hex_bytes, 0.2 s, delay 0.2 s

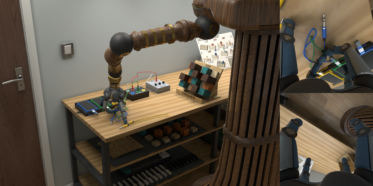R 885 655 2239, 0 100 0, -93 0 -38, 195, tips 0 -110 179, 109 0 179, 0 109 179, -109 0 179. L -170 915 1841, -9 99 10, -78 -1 -62, 2, tips 0 10 163, 129 2 171, -1 -12 163, -129 0 170. Base. Camera 938, 0 39 92, 100 1 0

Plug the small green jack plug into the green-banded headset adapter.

8007FB8028008008000008008008008008008008008008008008008007E07EF8037EF801782FFF7F37FB80C80080080081A80A7F4800800800800800800
